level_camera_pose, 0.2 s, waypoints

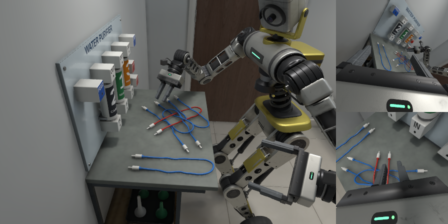R -26 506 872, -44 70 -56, -81 -4 59, 28. L 234 418 396, -86 7 51, 44 -41 80, 110. Base. Camera 616, 1 55 83, 100 -1 0
R493626468456570444419496559028 L559604349414507551544459580110 B500500500

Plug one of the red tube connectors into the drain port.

R492633461457578454426498567028
